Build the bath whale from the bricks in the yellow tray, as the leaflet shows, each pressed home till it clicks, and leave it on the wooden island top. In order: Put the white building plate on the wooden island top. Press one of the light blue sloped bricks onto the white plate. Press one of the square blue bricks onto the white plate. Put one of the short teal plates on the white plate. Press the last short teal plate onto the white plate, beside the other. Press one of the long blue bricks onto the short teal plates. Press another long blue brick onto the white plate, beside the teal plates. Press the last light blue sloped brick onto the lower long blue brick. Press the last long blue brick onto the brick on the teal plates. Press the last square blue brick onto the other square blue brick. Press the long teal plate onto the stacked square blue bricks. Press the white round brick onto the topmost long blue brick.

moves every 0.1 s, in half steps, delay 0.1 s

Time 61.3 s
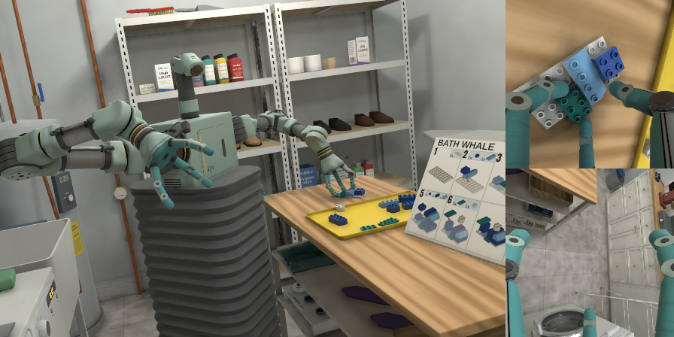C511 R460545493569562463482466408142t500418647i571541647m429541647e351523518 L575613683536591478577458453058t500534647i532481646m470475646e514543752

Lm499505501
Lm500505501
hold
Lm500502500
hold
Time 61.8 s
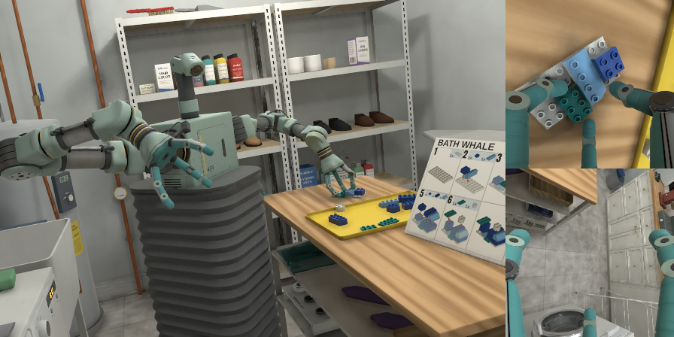C511 R460545493569562463482466408142t500418647i571541647m429541647e351523518 L575613683536591478577458453058t500534647i533481646m467481647e514543752

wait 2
L499478492500502500500t500503500m501500499
L498460479500506500500
L498450441499516498500
L496458403497526499500
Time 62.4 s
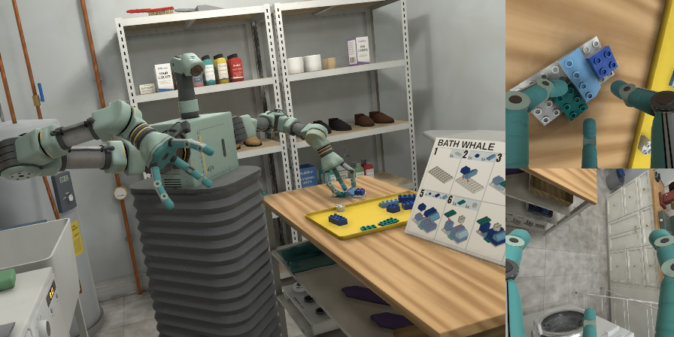C511 R460545493569562463482466408142t500418647i571541647m429541647e351523518 L575610681536591477577458452059t500537647i533481646m468481646e515543752

L498470370497534499500
L496480355497538499500e607468423
Re499494503 L496486349499540498500e612462408
L495488347499540498500
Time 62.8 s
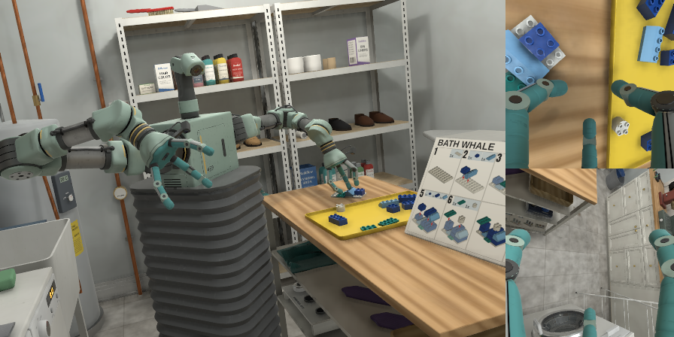C511 R460545493569563463482466408142t500418647i571541647m429541647e351523518 L575605662532590471567457439059t500537647i533481646m468481646e527540744

L495492347497540499500
L495494347497540499500
L497496346497540499500
L497500346497540499500e580482371
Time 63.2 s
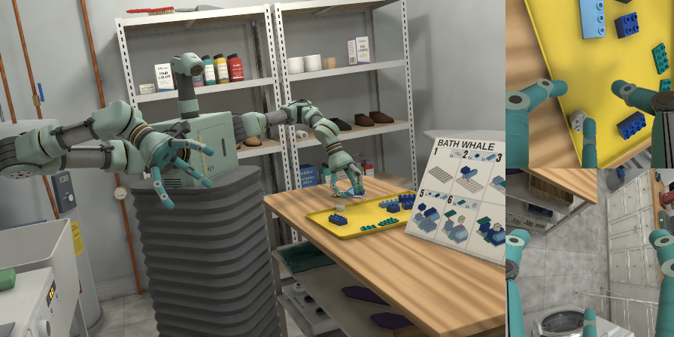C511 R460545493569562464482466408142t500418647i571541647m429541647e351522518 L575604637525590464551456427059t500537647i533481646m468481646e544534727

L497502346497540499500e572484366
L495504347497540499500
L495504347497540499500
L496506349496540500500
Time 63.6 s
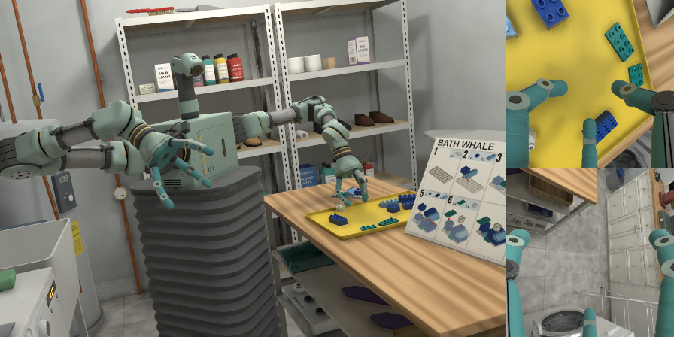C511 R460545492569562463482466408142t500418647i571541647m429541647e351522518 L574604612517589459534455417059t500537647i533481646m468481646e556532706

L498508353496538500500
L499508361496536500500
L499506384497530499500
L498504413497524499500
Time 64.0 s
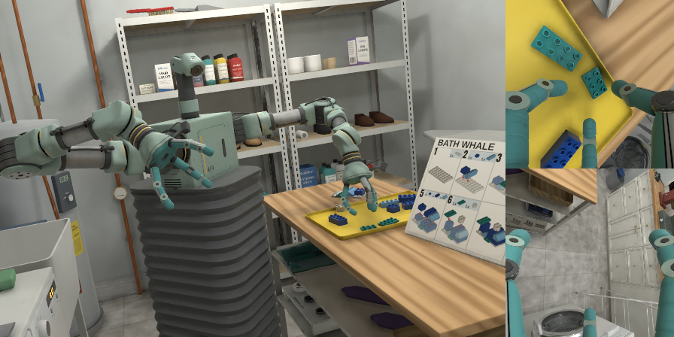C511 R460545492569562464482466408142t500418647i571541647m429541647e350522518 L574606586507589454514454412059t500537647i533481646m468481646e563534680

L497502449
L497500477
hold
hold
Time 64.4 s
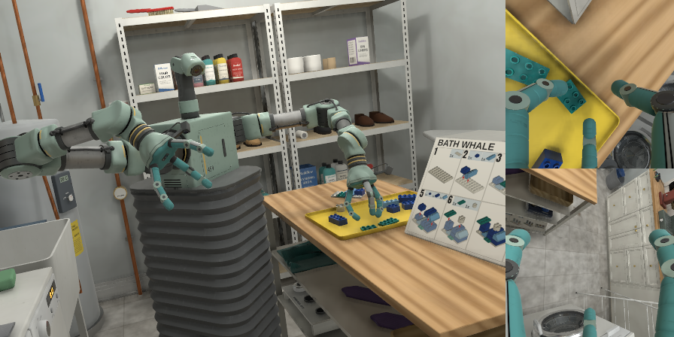C511 R460545492569562464482466408142t500418647i571541647m429541647e350522519 L574606579504588454509453412059t500537647i533481646m468481646e564535674

hold
hold
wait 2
L500500506
hold
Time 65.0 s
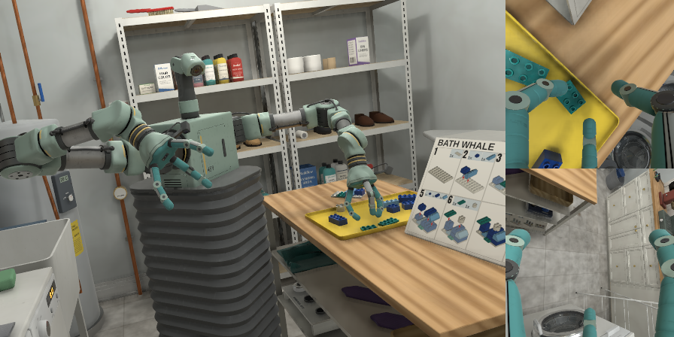C511 R460545492569562464482466408142t500418647i571541647m429541647e350522519 L574606579504588453509453412059t500537647i533481646m468481646e564535674

hold
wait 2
L499510503
L499522503e501508491
L499532503
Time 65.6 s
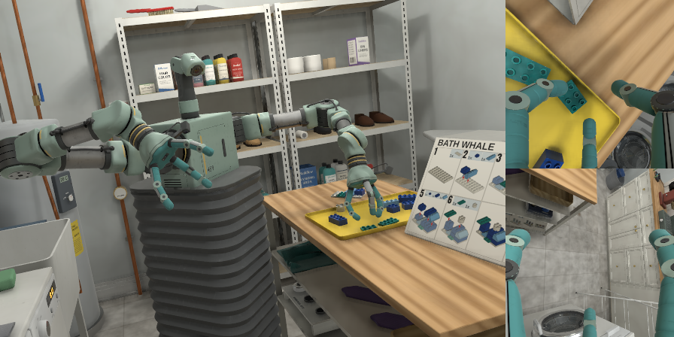C511 R460545492569562464482466408142t500418647i571541647m429541647e350522519 L574606580504588453509453412059t500537647i533481646m468481646e564535674

L500532500
L499530503
L499526503
L499518503
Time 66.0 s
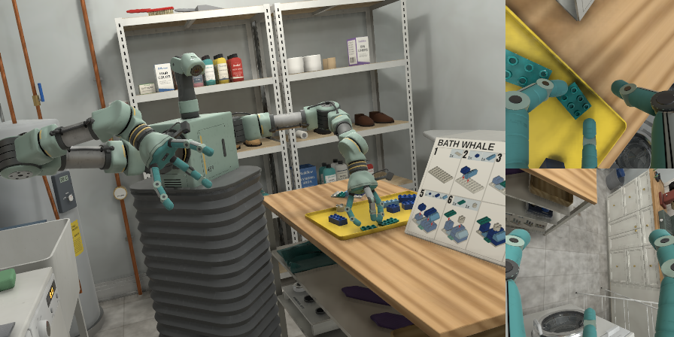C511 R460545492569562464482466408142t500418647i571541647m429541647e350522519 L574612580504588453509453412059t500537647i533481646m468481646e564538673

hold
hold
hold
hold
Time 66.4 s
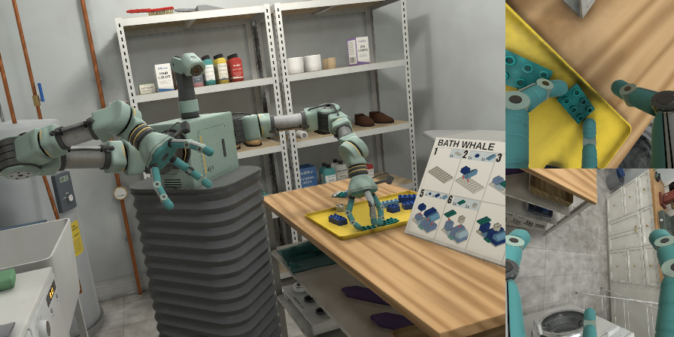C511 R460545492569562464482466408142t500418647i571541647m429541647e350522519 L574613580504588453509453412059t500537647i533481646m468481646e564538673

Li492505501m507505501
hold
Li493504500m506504500
hold
Li496502499m504501499
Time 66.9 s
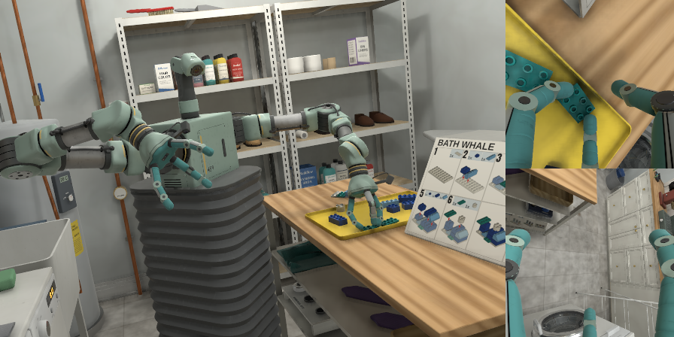C511 R460545492569562464482466408142t500418647i571541647m429541647e350522519 L574613580504588453509453412050t500537647i527485647m473485647e564538673

Li494502498m506501498
Li492502498m508502498
Li490502497m510502497
Li489502497m511502497
Li487502496m513502496
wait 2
L498494507
L499486509
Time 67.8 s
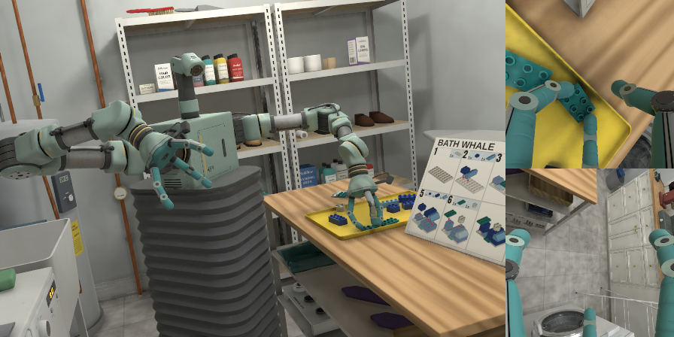C511 R460545492569562464482466408142t500418647i571541647m429541647e350522519 L574613580504588453509453412049t500537647i527486647m473486647e564538673

L498470512
L498454512
L498444518500498500500
L500444532500496500500
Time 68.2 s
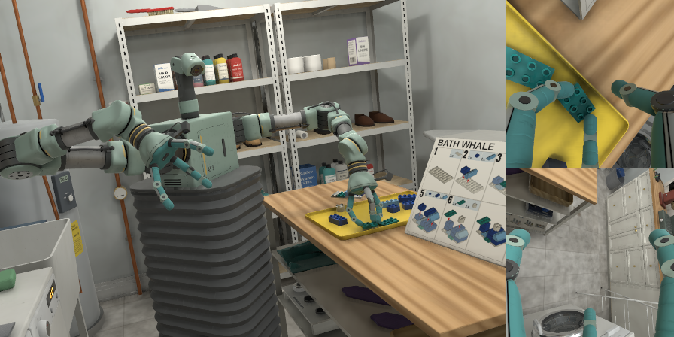C511 R460545492569562464482466408142t500418647i571541647m429541647e350522519 L574610581504588453509453412049t500537647i527486647m473486647e564536675

L503458568500486500500
L504474604500478500500
L506490635500470500500
L506498650501468502500
